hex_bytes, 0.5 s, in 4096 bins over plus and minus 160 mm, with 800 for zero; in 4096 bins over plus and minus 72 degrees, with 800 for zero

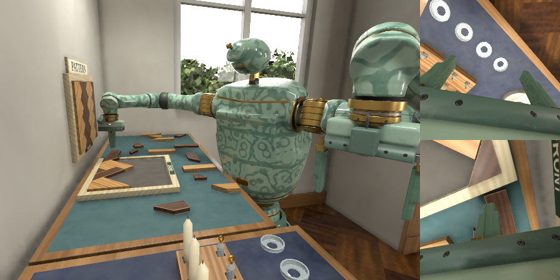R -468 297 1107, 0 100 0, -99 0 -11, 0. L 242 164 342, 1 100 0, 72 0 -70, 110. Base. Camera 378, 1 23 97, 100 -3 0

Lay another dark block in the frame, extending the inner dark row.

4F08EA8D080181474C6CF800800800800800800000800800800
